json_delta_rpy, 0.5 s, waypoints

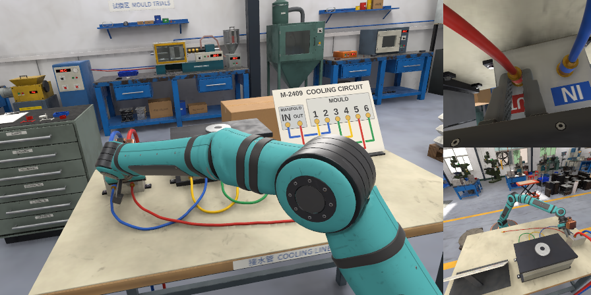R 923 531 905, 75 -6 -66, 9 100 0, 14. Camera -13 446 1344, 91 -22 -36, -26 -96 -7

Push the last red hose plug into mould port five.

{"arm": {"position": {"x": -4.4, "y": 0.2, "z": 0.2}, "rotation": {"roll": -0.5, "pitch": 0.6, "yaw": -0.5}, "grip": 0.28}}
